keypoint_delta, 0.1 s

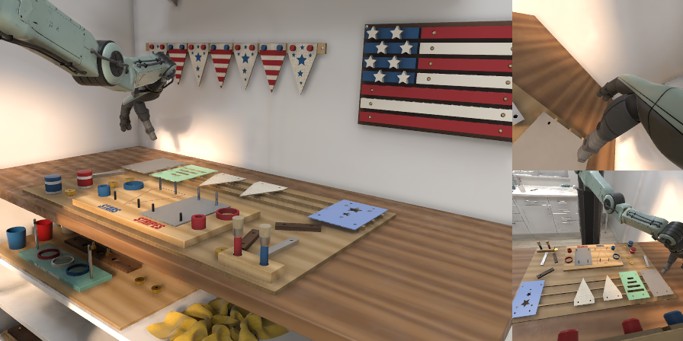R -382 254 1512, 3 97 23, -79 -12 60, 115, tips 19 -13 147, 31 125 149, 8 125 150, -14 48 79. Base. Camera 380, 0 24 97, 100 -2 0

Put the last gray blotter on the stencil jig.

R500518500t500499500m500499500r500500500 B500500500
